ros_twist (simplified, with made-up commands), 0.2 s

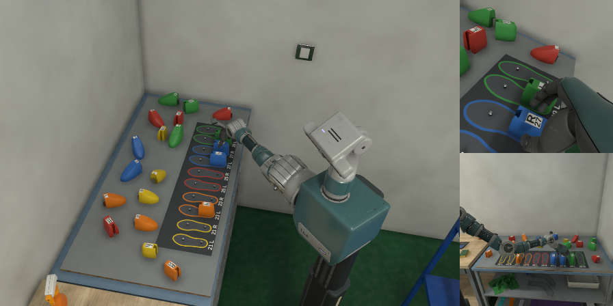R -165 -812 101, 22 -23 -95, -69 -72 2, 44, tips 16 17 125, 24 77 126, 6 76 126, -10 42 57, -22 41 52. Base. Camera 813 461 1519, -46 -57 -68, -81 58 7

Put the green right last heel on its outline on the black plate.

twist: {linear: {x: 0.193, y: 0.001, z: 0.087}, angular: {x: 0.10, y: 0.12, z: 0.34}}
gripper: {position: 0.051}
thumb: {thumb_x: -0.003, thumb_y: -0.010, thumb_z: 0.000}
index: {index_x: 0.000, index_y: 0.008, index_z: 0.000}
middle: {middle_x: 0.000, middle_y: 0.013, middle_z: 0.001}
ring: {ring_x: 0.000, ring_y: -0.011, ring_z: 0.013}
little: {little_x: 0.005, little_y: -0.002, little_z: 0.022}
cmd_vel: {linear: {x: 0.000, y: 0.000}, angular: {z: 0.00}}
